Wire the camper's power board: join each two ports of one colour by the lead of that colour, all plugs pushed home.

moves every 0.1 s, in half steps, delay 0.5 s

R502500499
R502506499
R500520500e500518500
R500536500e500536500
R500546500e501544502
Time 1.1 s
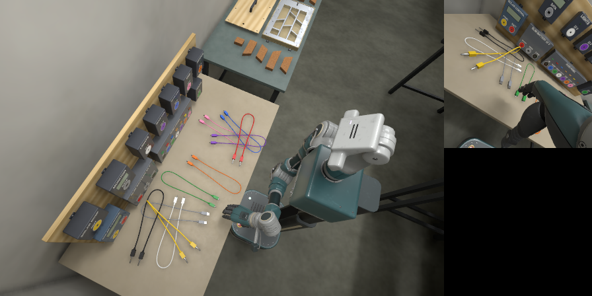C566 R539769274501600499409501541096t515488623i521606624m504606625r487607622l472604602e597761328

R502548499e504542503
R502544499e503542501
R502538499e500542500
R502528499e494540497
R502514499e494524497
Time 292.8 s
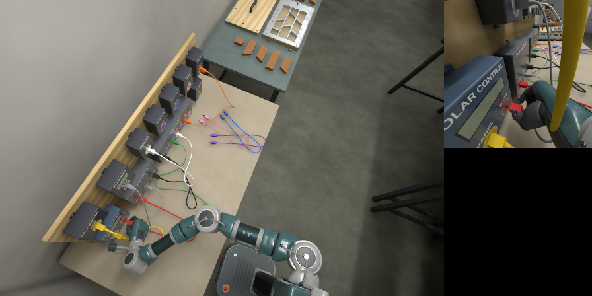C566 R418777271440575525539500592000t514539623i515564625m507545562r490543556l478542551e507719271

R486498504
R481498506
R476498506501498502500
R477498507
R480500504500500500500
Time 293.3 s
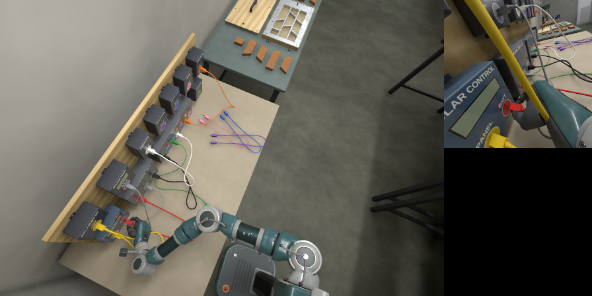C566 R418777270426559532540500592000t513540622i515565625m507545562r490543556l478542551e508722271

R483498501
R481498501t510537476i511450470
R480498504
R478500505
hold
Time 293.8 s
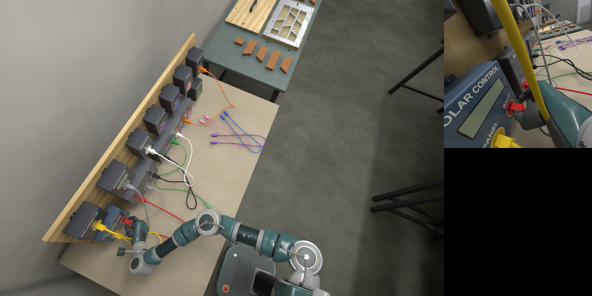C566 R415777271426559532540500592000t511542622i515567626m507545562r490543556l478542551e507722268

hold
hold
R496498500t510533479i511448472
R508498492t508521489i508459483m499499503r500499502l501500501e500484515
R507500491t505498500i503481496m499499506r500497506l501499503e498484510
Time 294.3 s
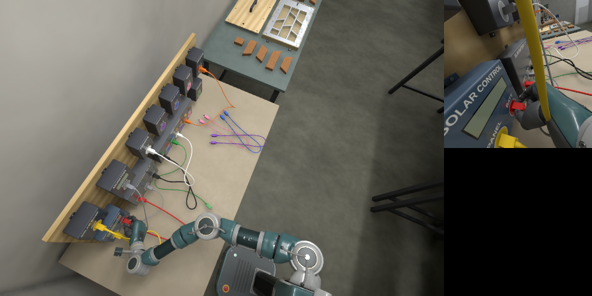C566 R413777271427560533541500591000t510544620i514569625m507545562r490543556l478542551e506723265

R507496491t504483504i501497500m500498509r501496507l501498508
R508488488t504482503i501500500m500500506r500499507l500498505
R513476484t502482503m500500503r500500504l500499504e498474512
R530456483499496498500t501488501i500498499m500500502r500500502l500500504e501452532
R548440484498492494500t501492500i500496499m500500502r500500502l500500502e513448557
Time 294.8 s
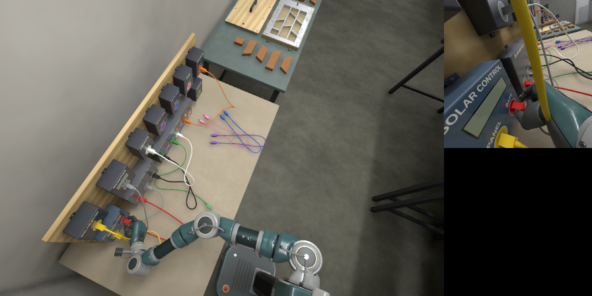C566 R414777271426559533541500591000t511544621i514569625m507545563r490543556l478542551e506721266

R568436491496486491500t500496500m500500502e526434576
R581436492494480485500t500499500m500500502e530410576
R591440494495476483500t499501500l501500500e537404573
R593444493496474480500t499503500
R590444492498476479500t499504499m500501501
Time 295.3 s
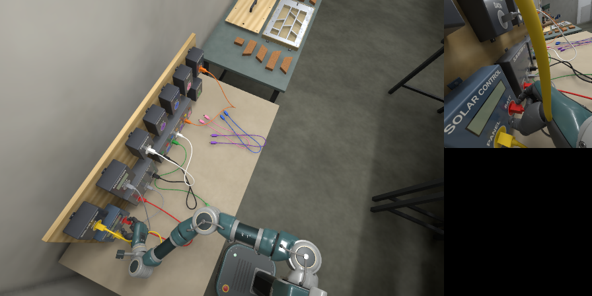C566 R417772268426559531539500592019t516522625i515569626m506543571r490540565l478539558e506715271

R588440493499480481500t499504499
R586436494498482486500
R589436499500482489500t500502500
R587444520501476491500
R584456539500470494500
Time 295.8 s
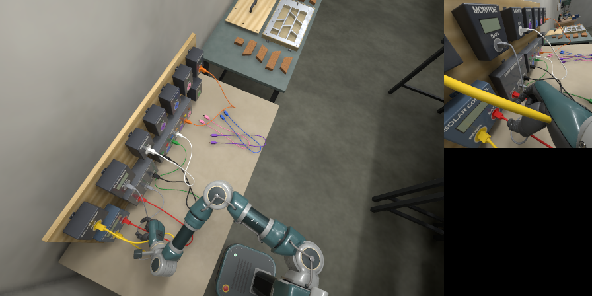C566 R436758266429568517523500597021t516520625i515568625m507543574r490540566l479539560e516694291

R577474554500466496500
R569486560501466497500
R553492554500470500500
R539496542500476500500
R524500527502484499500
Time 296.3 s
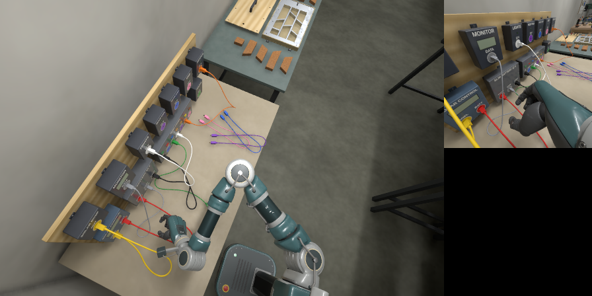C566 R461740267437578501501500600016t515525624i515568625m507544575r490540566l479539560e533681306

R515500515502490499500
hold
hold
R501498497
hold
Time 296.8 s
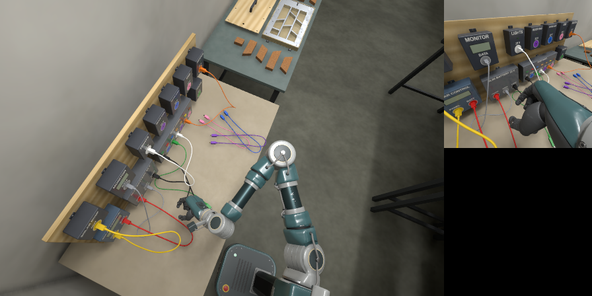C566 R477736280440579484475501597015t515525624i515568625m507544575r490540566l479539560e570684322

hold
hold
hold
hold
hold
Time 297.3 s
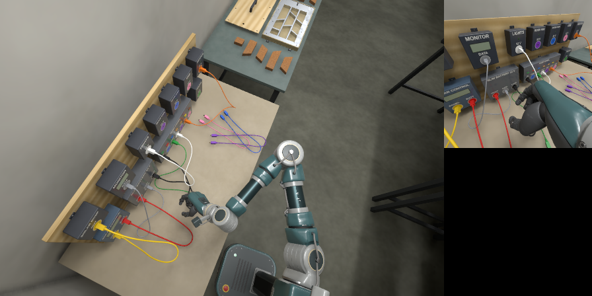C566 R480736283442579481468500595015t515525624i515568625m507544575r490540566l479539560e576685323

hold
hold
hold
hold
B502497497
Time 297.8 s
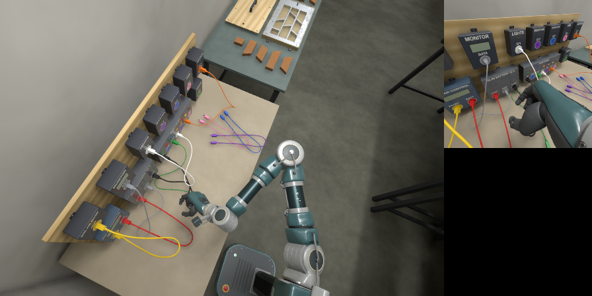C566 R480736283442579481469500595015t515525624i515568625m507544575r490540566l479539560e576685323

B507490489
B513480478
B519470467
B524462459
B528458454
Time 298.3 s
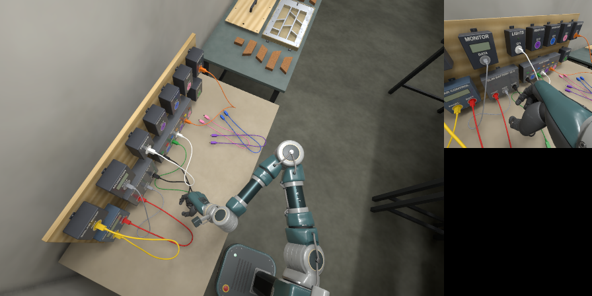C566 R480736283442579481469500595015t515525624i515568625m507544575r490540566l479539560e576685323

B529456452
R500498493 B528457452
B525460456
B521466463
B516475472
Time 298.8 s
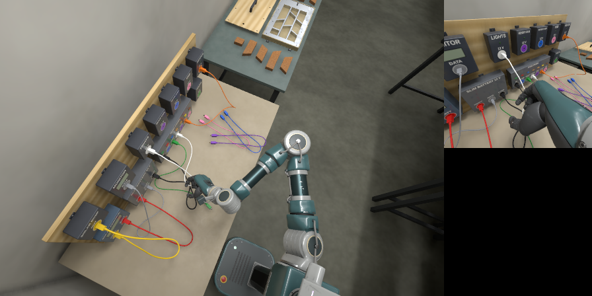C566 R485736306440579486478500597015t515525624i515568625m507544575r490540566l479539560e585686337

B510485482
hold
hold
hold
hold
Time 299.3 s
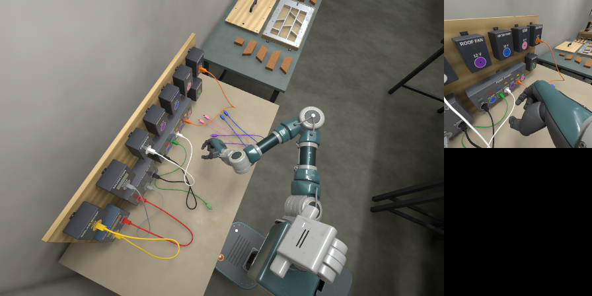C566 R501737348439579496494500600015t515525624i515568625m507544575r490540566l479539560e604685361

hold
hold
hold
hold
R500500497t500499500i500501500
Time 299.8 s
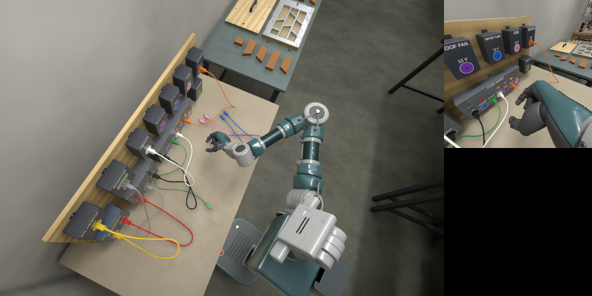C566 R504736354439579498497500600015t515525624i515568625m507544575r490540566l479539560e607685364

R505508506t500504500i500496500
R511518517
R519536536
R526552554500498497500t500510497i501490497m500500499r500500499l500500499
R532566567500494497500t500500501i499500500m499500500l500499500
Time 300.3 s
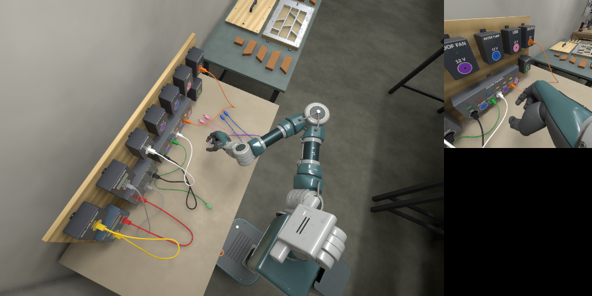C566 R504736355439579498498500600015t515525624i515568625m507544575r490540566l479539560e608685364

R537572576502490499500t501507498i501492498m500500499l500500499
R540578576500488497500t502517494i503484494m500500497r500500497l500500498
R540578576500488497500t500497501i500504501m500500501r500500501l500500501
R537580576500490497500i498510503m500500501r500500501l500500501
R535582573503492497500
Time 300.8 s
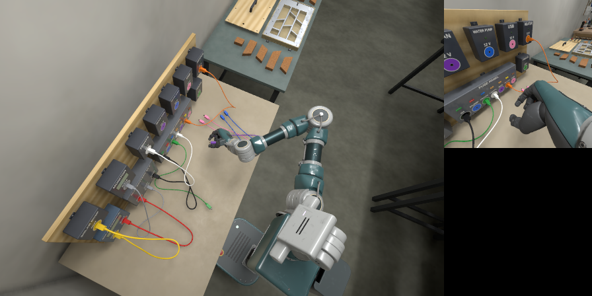C566 R508744363440580498497500600007t515531624i516562625m507544574r490540566l479539559e615690363

R533584564503494497500i499504501
R526578554
R519556536
R511536519e503534495
R509528514502502499500e506542492
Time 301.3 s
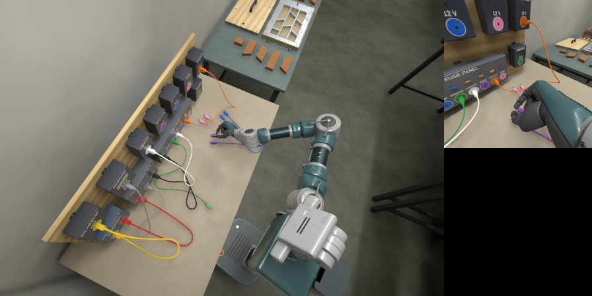C566 R518766384442581492487501599003t516534624i516560624m506544574r490540566l479539559e626696359

R507524512e506540492
R508522509e505530493
R505518506e502522496
R501506502
hold
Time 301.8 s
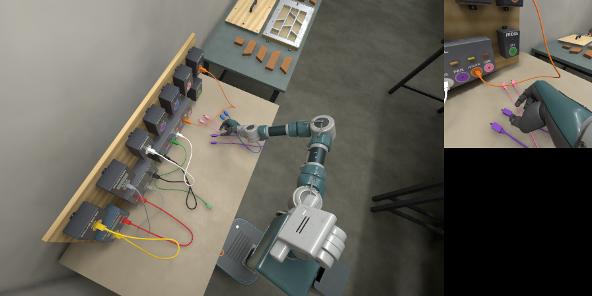C566 R524784397443582490484500599009t515529625i515564625m506544574r490540566l478539559e625702359

hold
hold
hold
R492504496500502500500
R481512495e486524502
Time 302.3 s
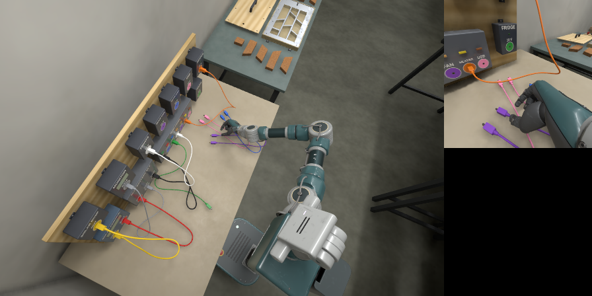C566 R526789399443582491484500599009t515529625i515564625m506544574r490540566l478539559e626709358

R468524493500502500500e479546499
R462534492500504500500e473562496
R468536493e480562491
R478532495e486558486
R489522496e494544487
R495514497e497528490
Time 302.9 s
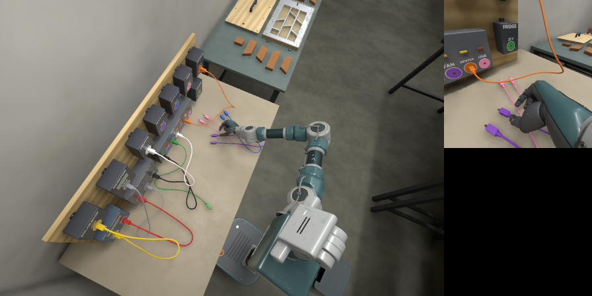C566 R523791399443582492485500599009t515529625i515564625m506544574r490540566l478539559e624711358

hold
R500500497
hold
hold
Rt499506500i500495500
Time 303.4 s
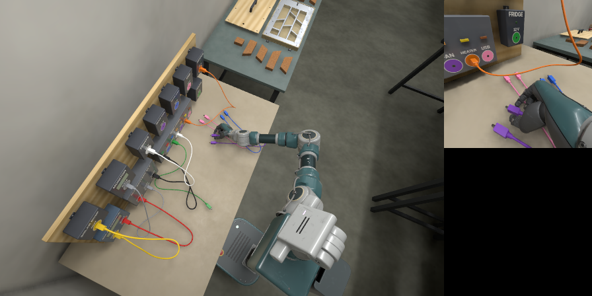C566 R516799398443582492487500599009t515529625i515564625m506544574r490540566l478539559e620726356

hold
Rt500506500i501495500
R500498497t500502500
Rt501514495i502487495m500500499r500501499l501500499
Rt502526489i504475489m500500497r500500497l501500497
Rt503527488i505474488
Rt502517493i503483493m500500497r500500497l501500497
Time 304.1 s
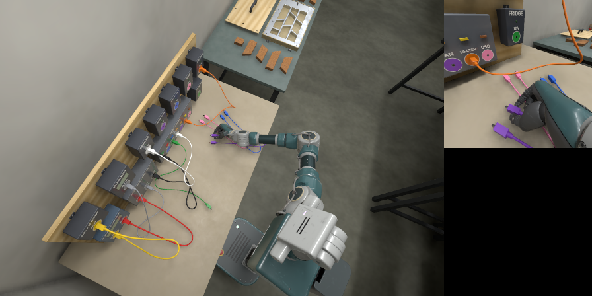C566 R516800398443582492487500599004t515533625i515561626m506544574r490540566l478539559e620727355

Rt503514495i501485494m500500497r500500497l501500498
Rm500500497r500500497l500500498
Rm500500497r500500497l500500498
hold
Rm500500497r500501497l500501498
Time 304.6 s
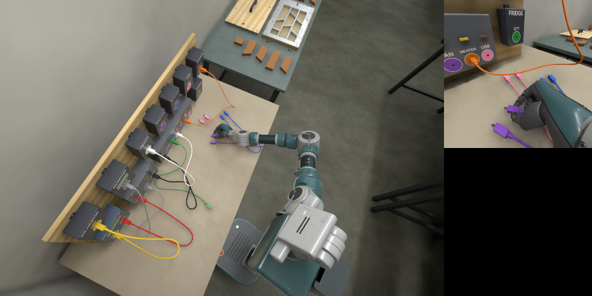C566 R516800398443582492487500599000t514536624i517559625m506544572r490540564l479539557e619727355

hold
hold
Rm500500497r499501499l500501499
hold
hold
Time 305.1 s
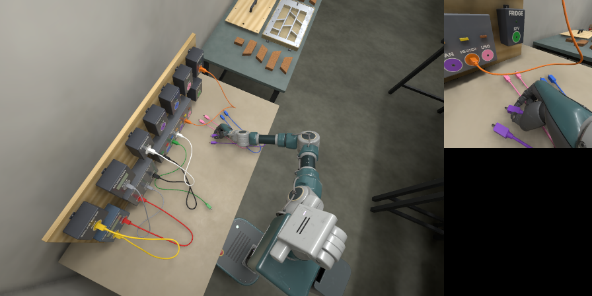C566 R516800398443582492487500599001t515535624i516559625m507544567r490540559l479540553e620727355

R500490497t503515495m500501499r500501499l500501499
R500478497
R503456497500502500500
R510430497500504500500
R516406497500506500500
R523392496500510500500
R530386498500512500500t503517494i503484494r500501499
